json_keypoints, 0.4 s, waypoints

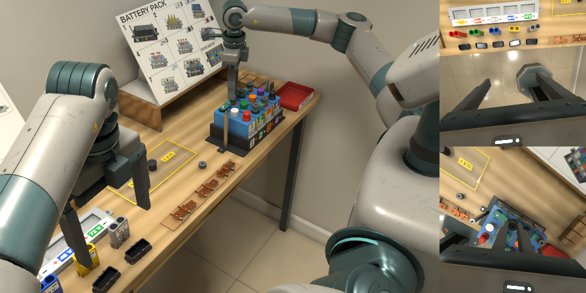R 634 -414 138, 0 0 -100, 34 -94 0, 23. L 451 287 292, 0 0 -100, 0 -100 0, 128. Base. Camera 81 565 803, 41 -67 -62, -85 -53 0
{"right": {"points": [634.3, -414.0, 257.8, 626.5, -393.3, 137.9, 641.3, -434.2, 137.8]}, "left": {"points": [451.4, 286.9, 411.6, 451.3, 212.8, 291.7, 451.2, 360.8, 291.6]}, "base": [0.0, 0.0, 0.000]}

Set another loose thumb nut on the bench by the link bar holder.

{"right": {"points": [631.5, -377.8, 294.4, 628.4, -368.4, 174.4, 633.5, -388.1, 174.5]}, "left": {"points": [451.3, 287.7, 411.5, 451.3, 213.5, 291.6, 451.2, 361.5, 291.4]}, "base": [0.3, 0.4, 0.000]}
